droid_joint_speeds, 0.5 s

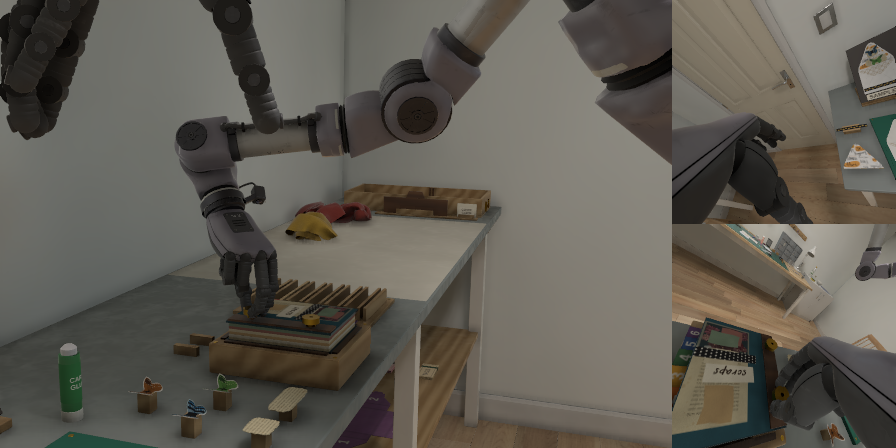R joints 25 26 54 54 -106 -129, 417 -419 97, 2 4 -100, -44 90 2, 16, tips 15 31 124, 22 62 125, 5 63 125, -12 43 56, -28 40 51. L joints 26 16 116 -164 104 -172, 527 210 393, 0 -1 -100, -100 0 0, 96, tips 15 12 123, 26 -105 124, 5 -106 125, -16 -106 122, -40 -102 103. Torso joints 714. Base. Camera 515 620 407, -20 -96 -18, -98 20 1

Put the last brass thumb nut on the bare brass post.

[-0.32, 0.14, 0.43, 0.35, 0.40, 0.89, 0.98, -0.001, -0.003, 0.001, 0.001, 0.000, 0.002, 0.000, 0.000, 0.000, 0.000, 0.000, 0.000, 0.000, 0.000, 0.000, 0.00, 0.00, 0.00, 0.00, 0.00, 0.00, 0.00, 0.000, 0.000, 0.000, 0.000, 0.000, 0.000, 0.000, 0.000, 0.000, 0.000, 0.000, 0.000, 0.000, 0.000, 0.000, 0.000, 0.000, 0.000, 0.000]
